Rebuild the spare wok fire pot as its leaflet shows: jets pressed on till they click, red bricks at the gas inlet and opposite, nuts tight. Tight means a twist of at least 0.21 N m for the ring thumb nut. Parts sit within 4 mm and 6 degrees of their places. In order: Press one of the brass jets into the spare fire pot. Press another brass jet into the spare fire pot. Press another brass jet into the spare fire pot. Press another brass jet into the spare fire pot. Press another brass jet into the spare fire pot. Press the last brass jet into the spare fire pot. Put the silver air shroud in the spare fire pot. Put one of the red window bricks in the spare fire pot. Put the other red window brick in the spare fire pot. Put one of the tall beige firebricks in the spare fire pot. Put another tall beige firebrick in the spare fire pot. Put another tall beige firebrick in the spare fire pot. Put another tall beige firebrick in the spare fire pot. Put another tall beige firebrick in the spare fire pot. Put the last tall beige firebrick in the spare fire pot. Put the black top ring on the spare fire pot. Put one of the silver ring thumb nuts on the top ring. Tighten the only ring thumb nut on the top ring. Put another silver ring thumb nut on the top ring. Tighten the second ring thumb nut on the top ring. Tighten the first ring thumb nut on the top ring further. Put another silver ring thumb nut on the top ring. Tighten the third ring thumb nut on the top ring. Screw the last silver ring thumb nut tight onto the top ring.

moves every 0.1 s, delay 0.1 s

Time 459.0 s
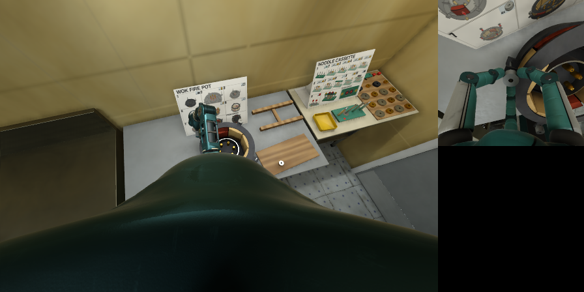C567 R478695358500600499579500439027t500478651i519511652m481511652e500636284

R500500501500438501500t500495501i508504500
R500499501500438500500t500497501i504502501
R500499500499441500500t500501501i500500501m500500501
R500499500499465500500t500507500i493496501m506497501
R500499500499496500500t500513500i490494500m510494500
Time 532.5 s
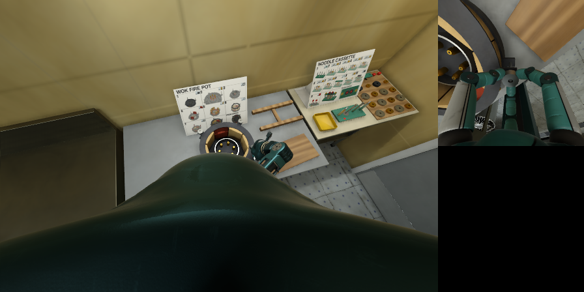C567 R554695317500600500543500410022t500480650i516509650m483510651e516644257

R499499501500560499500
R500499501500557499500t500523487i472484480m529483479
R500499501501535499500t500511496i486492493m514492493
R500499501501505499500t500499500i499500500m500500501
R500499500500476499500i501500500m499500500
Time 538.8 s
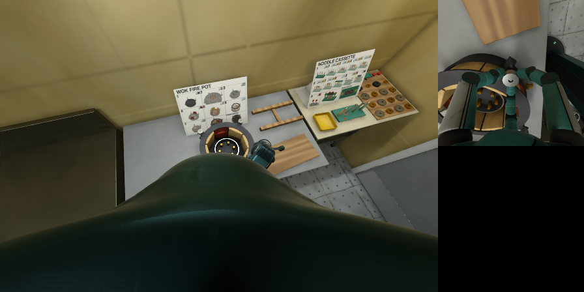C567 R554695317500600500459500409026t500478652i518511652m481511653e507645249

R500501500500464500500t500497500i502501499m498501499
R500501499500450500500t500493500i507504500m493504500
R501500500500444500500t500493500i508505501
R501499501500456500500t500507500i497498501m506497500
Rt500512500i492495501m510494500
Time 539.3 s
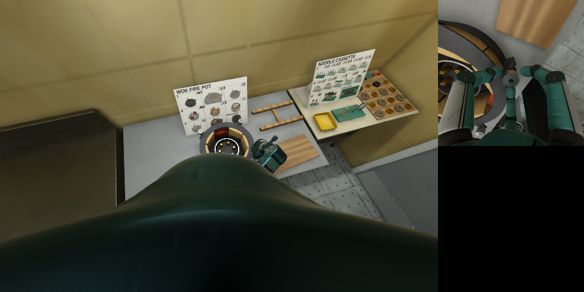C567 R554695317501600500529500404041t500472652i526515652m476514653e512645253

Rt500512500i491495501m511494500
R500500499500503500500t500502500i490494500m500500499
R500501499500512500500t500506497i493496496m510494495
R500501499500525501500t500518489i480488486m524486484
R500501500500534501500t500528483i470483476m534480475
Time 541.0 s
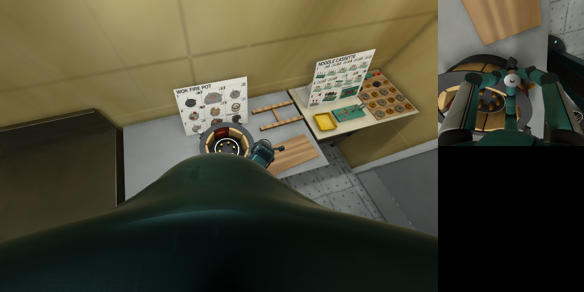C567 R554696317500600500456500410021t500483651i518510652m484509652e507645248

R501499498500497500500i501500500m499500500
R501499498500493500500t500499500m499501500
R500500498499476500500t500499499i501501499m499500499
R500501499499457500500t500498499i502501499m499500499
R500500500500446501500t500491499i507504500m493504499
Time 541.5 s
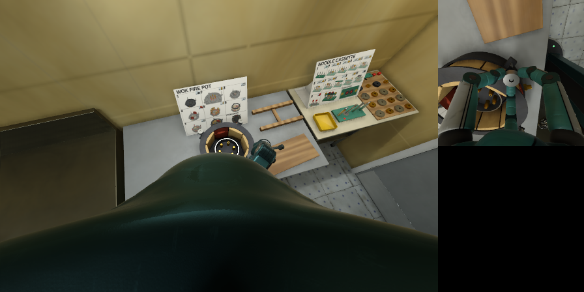C567 R554695317500600500470500404027t500479652i520511652m481511653e508645249

R500500500500446501500t500498500i500500501m501499500
R500499501501465500500t500498501i493496501m508496501
R500500501t500498501i491495501
R500500500500500501500i490494500m504498500
R501500500500505500500t500510497i489494494m513493493
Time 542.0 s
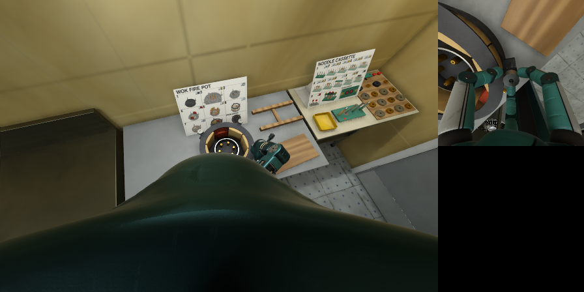C567 R554695317500600500538500408029t500474652i519511653m482511654e513644254

R500501501500517500500t500523490i476486482m526485481
R500500501500530500500t500530483i466480470m537479469
R500499501500537500500t500525486i467481472
R500498500500538500500i466481473m534480472
R500498500500539500500t500523487i467481474
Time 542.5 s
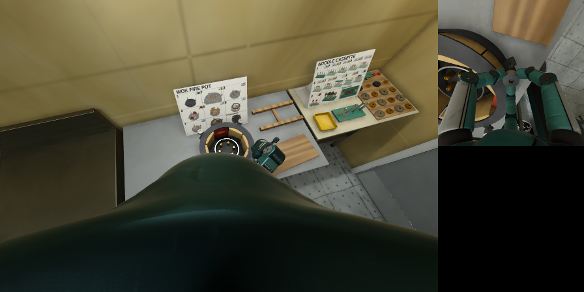C567 R554696317500600499503499400022t500480650i517510652m484509652e510645251

R501499500501538500500m534481473
R499499500501526500500i466481473
hold
R498499501500503499500i467482474m536480472
hold
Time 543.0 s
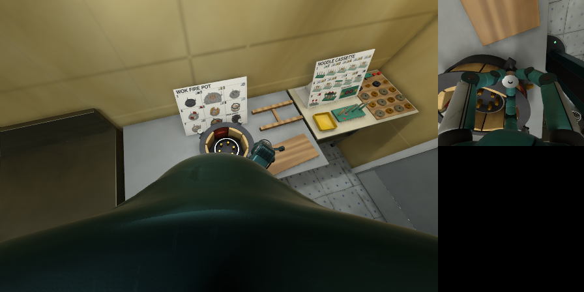C567 R554696317499600500457500410021t500481650i516509651m483510652e507645249

Ri467482474m536481472
Ri467483474m536481472
Rt500518491i472486481m531484479
R498499501500500500500t500507497i488494494m513493494
R498499501500499500500t500499500i500500501m500500501
R499499501500498500500i501500500m499501500
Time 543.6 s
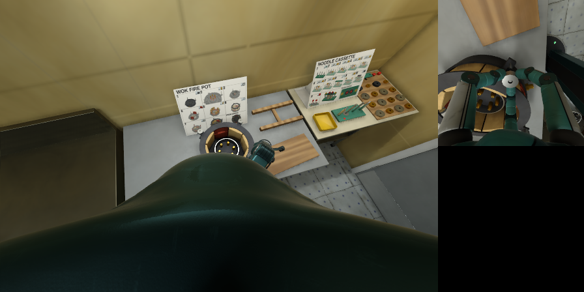C567 R554696317500600500457500410022t500480650i516509651m482510652e507645249

R499500501500495500500t500499499i501500499m499501499
R499500501499478501500t500499499i501500499m498501499
R499500500499459501500t500495500i504502499m495503499
R500500500500447500500t500491502i507504500m493504500
R500500500501445500500t500495503i501500501m501499501
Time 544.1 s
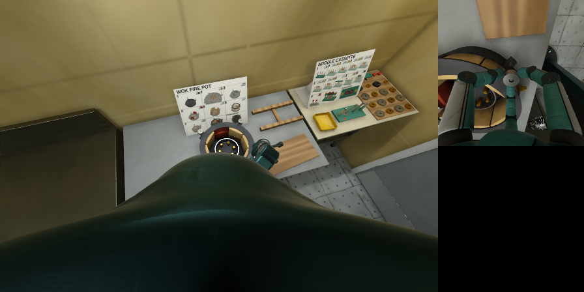C567 R554695317500600499487499401030t500477650i520511652m479512652e509645250

R501500500501462500500t500505502i493496501m508495501
R501500500500486501500t500510501i491495500m510494500
R500500500499500501500t500512500i489494500m511494500
R500500500500505500500t500507499i495497498m505497498
R499500500500515500500t500512493i481489488m520488487
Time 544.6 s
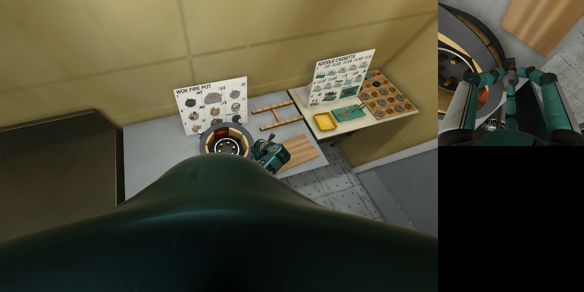C567 R554695317500600500538500407025t500479653i518511654m482510654e514644255

R499501500500528500500t500522485i468482475m533481474
R500500501500536500500t500528482i463479470m537479469
R500499502501539500500i466480473m535480472
R500498503501540499500t500529483i467481474m533481473
R501498503500539499500
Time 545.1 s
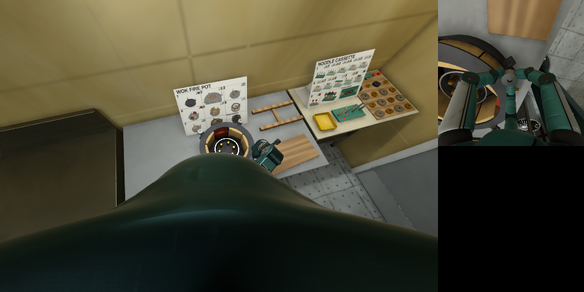C567 R554696317499600500492499400021t500478652i516509651m485509652e509645251

R502499501500528499500i465479472
hold
hold
Rt500525485i464479471m535480472
hold
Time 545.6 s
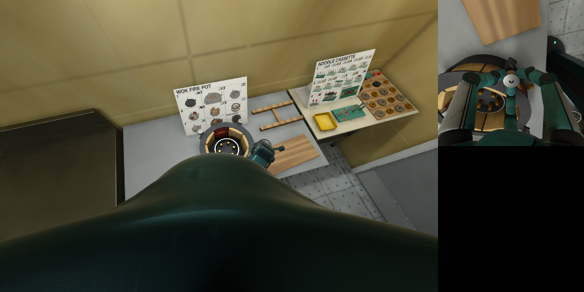C567 R554696317500600500457500410021t500482651i517510652m483510652e507645249

R499499500
Rt500521488i469482477m532482477
R499499500500500500500t500509496i486492493m515492493
R499499500500499500500t500499500i500500501m500500501
R499499499500498500500t500499500i501500500m499500500
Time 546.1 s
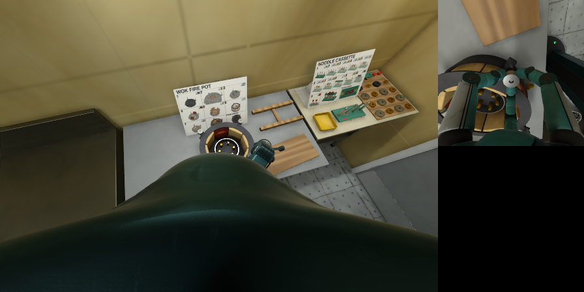C567 R554695317500600500457500410022t500481651i517510652m483510652e507645249

R499500499500496500500t500499499i501501499m499501499
R499501499500480500500t500499499i501501499m499501499
R500500500500461500500t500497500i503502500m496502500
R500500500500448500500t500491501i508504500m493504500
R501500500500445500500t500495502i501500500m499500500
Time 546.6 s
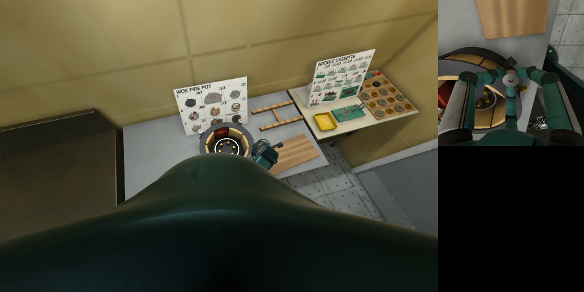C567 R554695317500600500476500403028t500477651i520511652m481511652e508645250

R501499501501460501500t500505501i492495500m508496500
R501499501t500510501i489494500m510494500
R500500500500499500500t500512500i489494500m510494500
R500500500499504500500t500503499i496498498m503498498
R500501500499514500500t500512493i481489488m519489488
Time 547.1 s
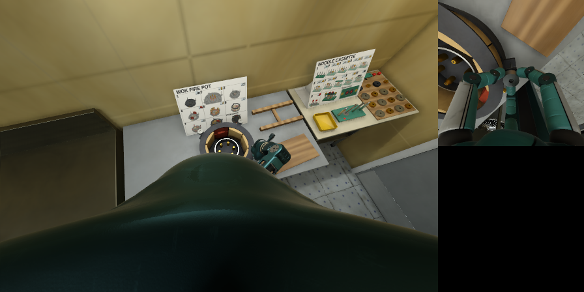C567 R554695317500600501538501407025t500479653i518510654m482510654e514644254

R500501500500528500500t500522486i468482476m531482477
R499500499500536500500t500520488i470483478m529483479
R499500500500539500500t500521488i469482477m532482477
R499499502501539499500t500527484i468482475m532482475
R500499503501539499500t500530482i468481474m533481474
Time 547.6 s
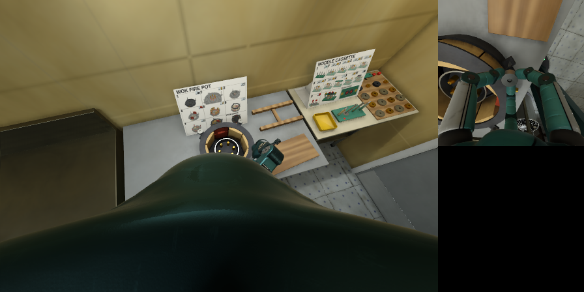C567 R554696316499600499494499400021t500478652i515508651m485509652e509645251

R501499504501530499500
R502499501t500528483i464479472m531482475
R501499500501505500500t500527485m533481474
hold
hold
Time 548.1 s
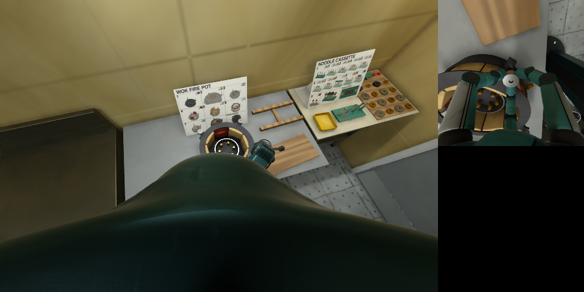C567 R554695317500600500457500410021t500481650i516509652m483510652e507645249

hold
Rt500523487i468481476m532481476
R499499500t500511495i484491492m516491492
R499498500t500499500i500500501m500500501
R499497500t500499500i501500500m499500500
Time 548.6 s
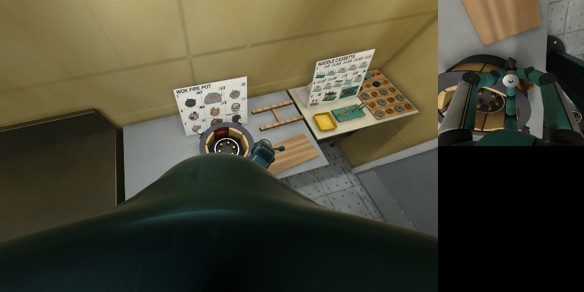C567 R554695317500600500456500410022t500481651i516509652m483510652e507645249

R499496500500500500500t500499499i501501499m499500499
R499493500500497500500t500499500i501501499m499500499
R500487500500496500500t500497500i502501499m497502500
R500483500500495500500t500496500i503502499
R499484498499496500500t500490501i508505500m492504500
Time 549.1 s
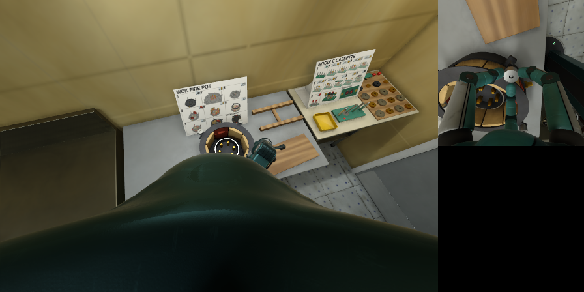C567 R554691317500600501460500408030t500477651i520512652m480512652e507645249

R498486496499496500500t500486501i512507500m489507500
R496481494500494500500t500483501i515508500m485508500
R495473493500492500500t500487500i513507500m487507500
R495463491500490500500
R494458489500489500500t500497500
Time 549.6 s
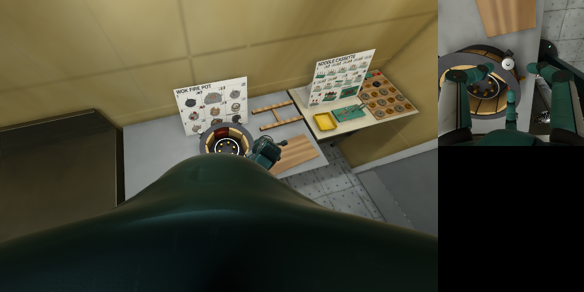C567 R552680314500600500470500404069t500456652i537521652m463521652e508645249

R491461484499489501500
R487467481499491501500
R486476482499494501500
R487485485499496501500
R492493491
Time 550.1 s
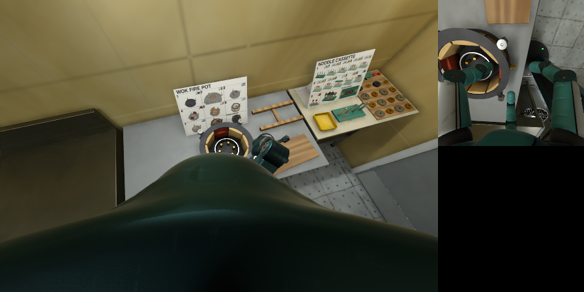C567 R547663306500600500486500401074t500455652i539523652m461522652e509645250

R497498497500499500500
hold
hold
R501500500
hold
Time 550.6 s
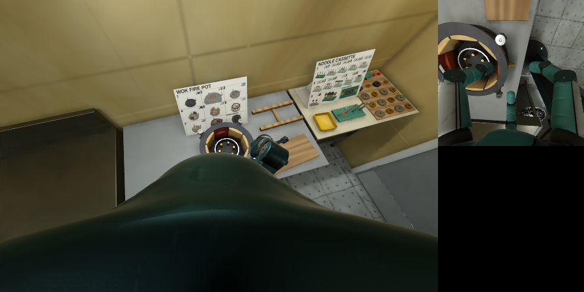C567 R545662305500600500487500401074t500455652i539523652m461522652e508645249

hold
hold
hold
hold
hold
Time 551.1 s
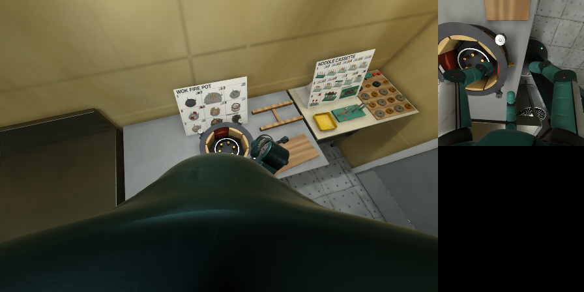C567 R546662304500600500487500401074t500455652i539523652m461522652e508645249

hold
hold
hold
hold
hold
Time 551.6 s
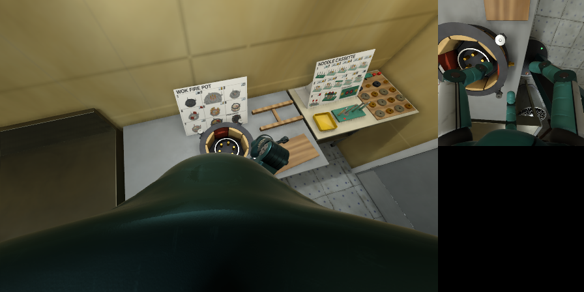C567 R546662304500600500487500401074t500455652i539523652m461522652e508645249

done
